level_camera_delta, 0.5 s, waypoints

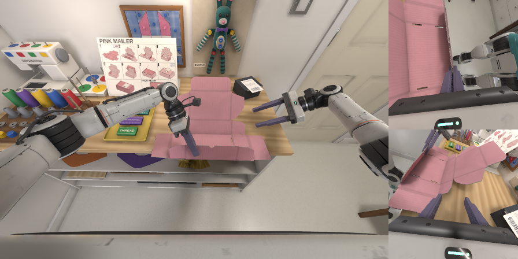R 291 480 446, -80 58 13, 3 -18 98, 72. L 6 508 279, 38 83 -41, -2 -44 -90, 3. Base. Head 0 52. Camera 551, 0 79 61, 100 0 0

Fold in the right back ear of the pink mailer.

R431524530496507497518 L499498488532500501497 B500500500
